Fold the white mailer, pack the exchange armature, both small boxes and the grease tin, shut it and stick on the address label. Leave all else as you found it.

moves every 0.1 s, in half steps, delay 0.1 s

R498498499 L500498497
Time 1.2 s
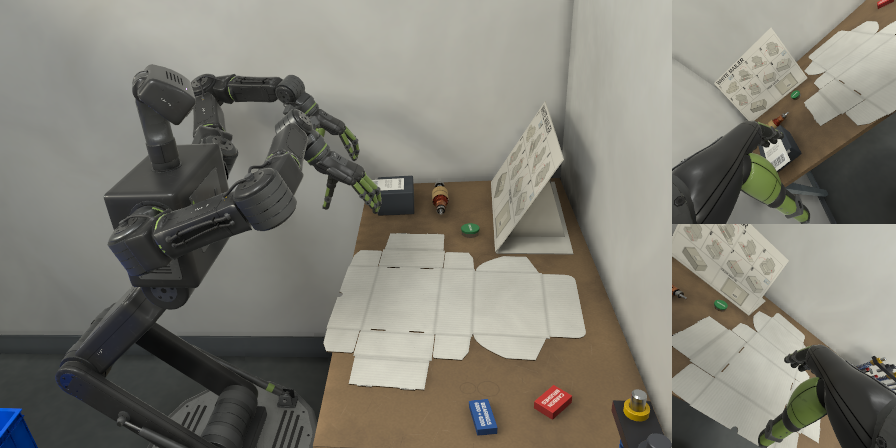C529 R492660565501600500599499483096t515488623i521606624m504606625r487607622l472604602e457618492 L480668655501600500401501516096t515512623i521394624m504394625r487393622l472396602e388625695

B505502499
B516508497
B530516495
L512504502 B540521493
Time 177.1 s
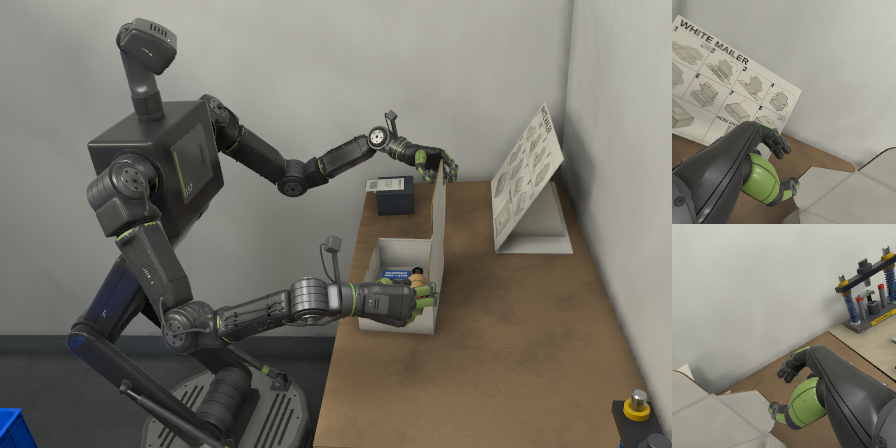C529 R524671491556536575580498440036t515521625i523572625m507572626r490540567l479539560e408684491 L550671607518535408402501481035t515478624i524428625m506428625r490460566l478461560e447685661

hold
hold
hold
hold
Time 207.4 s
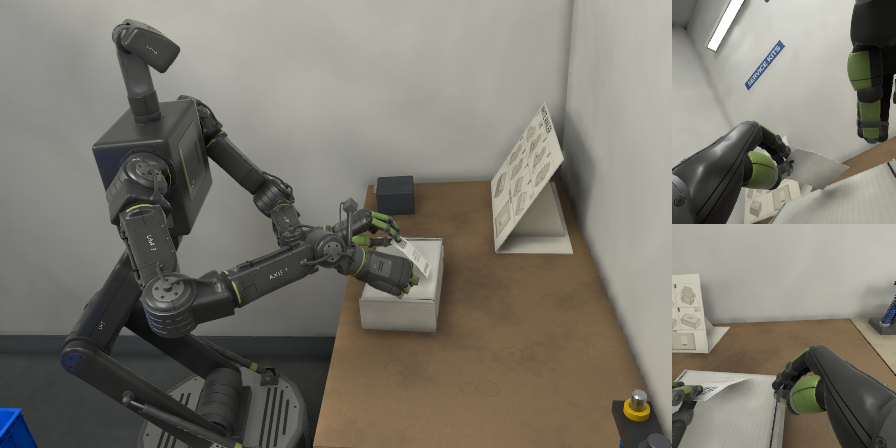C529 R517684519524577559592500461000t515541624i524550625m506550625r490541561l479540555e414650464 L514679551586550508450587496000t515456623i524445625m506445625r490457556l478458551e437681621

L494498498518496497500e519478492
L495498496522496495500e522474489
L494498495522496495500e520472488
L493498496523496498500e519472487
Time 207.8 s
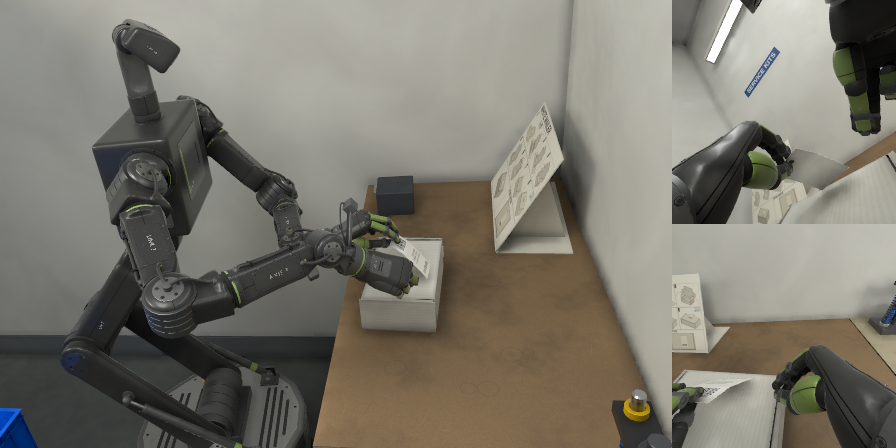C529 R517684519524577559592500461000t515541624i524550625m506550625r490541561l479540555e414650464 L514679550587546515452588504000t515456623i524445625m506445625r490457556l478458551e441677620

L494498498521496497500e516474487
L496498499513496497500
hold
Li497510495
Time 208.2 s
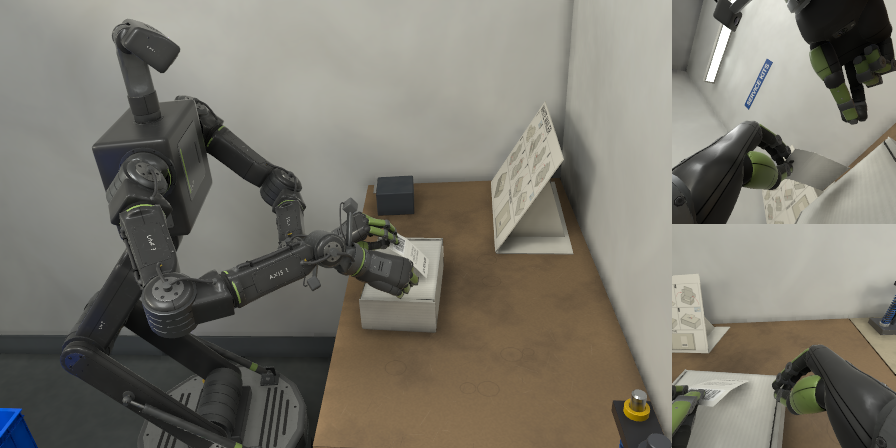C529 R517684519524577559592500461000t515541624i524550625m506550625r490541561l479540555e414650464 L513679549588542524454588515000t515456623i524445625m506445625r490457556l478458551e444672618

hold
L500500503
L500508503
L497518503
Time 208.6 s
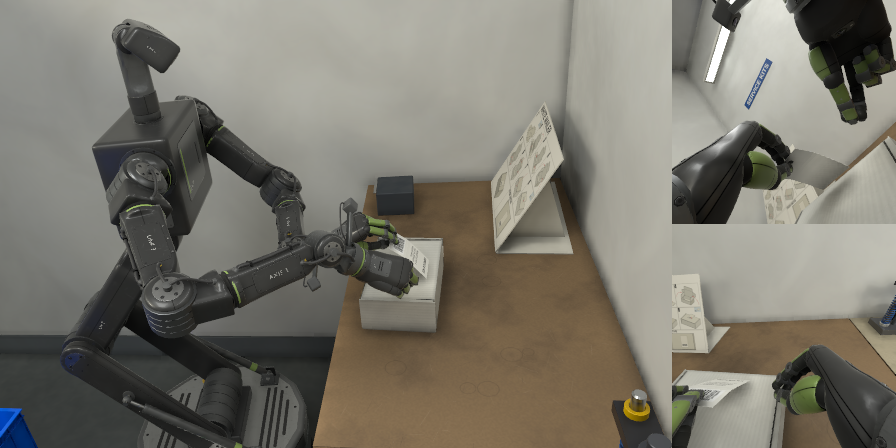C529 R517684519524577559592500461000t515541624i524550625m506550625r490541561l479540555e414650464 L513679549587542525454587515000t515456623i523445625m506445625r490457556l478458551e444672617

L491528505502500504500
L482534506502502507500
L478536508503502513500
L479532506502500517500
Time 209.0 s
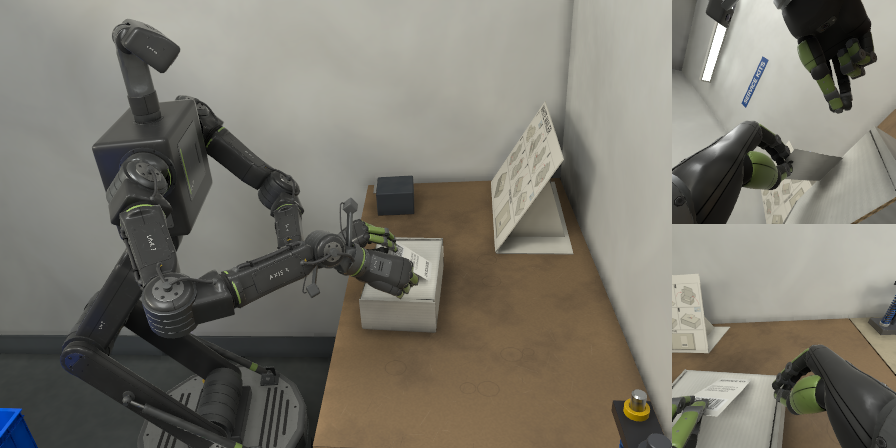C529 R517684519524577559592500461000t515541624i524550625m506550625r490541561l479540555e414650464 L511685550586544525452586516000t515456623i523445625m506445625r490457556l478458551e442675618

L485526506503500518500
L488520505504500517500
L492512504502500510500
hold
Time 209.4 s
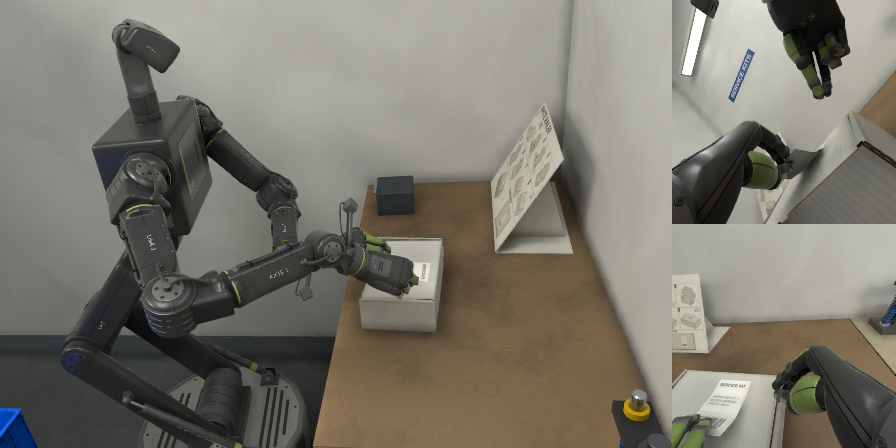C529 R517684519524577559592500461000t515541624i524550625m506550625r490541561l479540555e414650464 L508692551580554526441579519000t515456623i523445625m506445625r490457556l478458551e440677619

hold
L496496502500500500500
R501498508498500499500
R514504537496496499500
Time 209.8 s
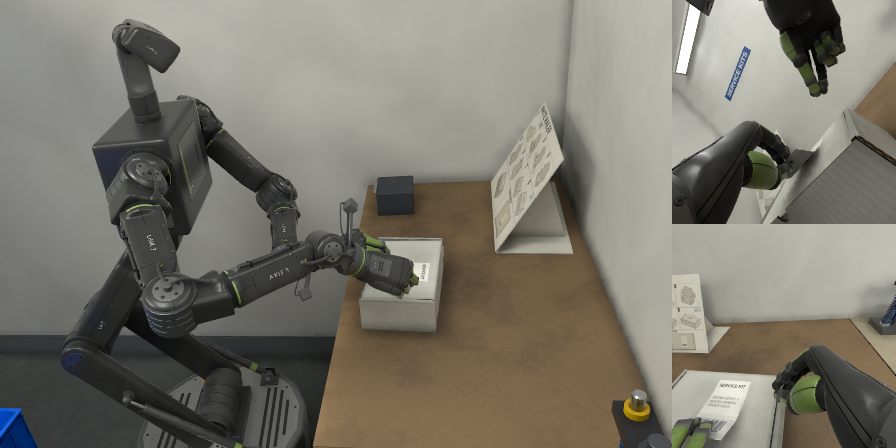C529 R517684519524577559592500461000t515541624i524550625m506550625r490541561l479540555e414650464 L507693551579555526440578519000t515456623i523445625m506446624r490457556l478458551e440678619

R528508573493492502500
R536512589492490504500
R534516585490490502500e563522549
R527520574494492501500e553518546 Le505494497
